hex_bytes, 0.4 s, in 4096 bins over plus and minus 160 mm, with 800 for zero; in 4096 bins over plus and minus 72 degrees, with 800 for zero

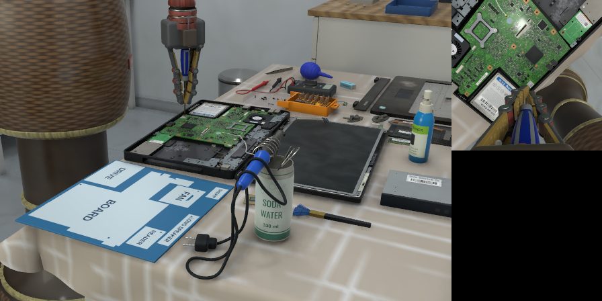R -95 395 1275, 0 100 0, -91 0 -41, 11. Base. Camera 457, 0 39 92, 100 -1 0

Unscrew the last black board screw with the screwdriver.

8007EE7F38067F32B0FD4800800800
